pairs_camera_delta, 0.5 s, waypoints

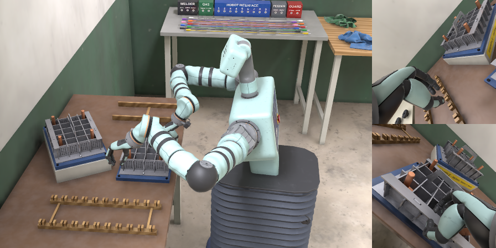R -73 93 1843, 9 91 41, -99 4 13, 8, tips 15 24 91, 15 52 92, 5 38 54. L -243 136 1575, -14 84 52, 99 16 1, 14, tips 12 -26 105, 17 -52 105, 3 -52 105. Base. Camera 1105, 0 -85 -52

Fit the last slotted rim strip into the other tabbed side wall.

R: position x=-1 y=+3 z=+1 rotation rx=+0.0 ry=-3.2 rz=+4.7 grip=-8 thumb thumb_x=+0 thumb_y=+3 thumb_z=-1 index index_x=+1 index_y=-4 index_z=-2 middle middle_x=+0 middle_y=+0 middle_z=+0 | L: position x=+0 y=+0 z=+0 grip=+1 thumb thumb_x=+0 thumb_y=+0 thumb_z=+0 index index_x=+0 index_y=+1 index_z=+0 middle middle_x=+0 middle_y=+0 middle_z=+0 | base forward=+0 left=+0 turn_left=+0.0
